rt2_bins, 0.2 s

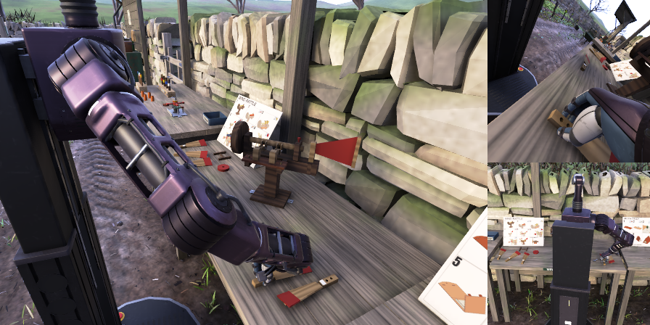R 390 -247 23, 0 0 -100, -13 99 0, 12, tips 13 26 104, 20 51 105, 4 51 105, -8 34 53, -17 33 47. Base. Camera 159 -709 617, 31 84 -44, 94 -33 3

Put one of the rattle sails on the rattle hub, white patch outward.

0 125 125 152 128 128 125 254 128 128 128 128 128 128 128 128 128 128 128 127 128 128 127 128 128 128
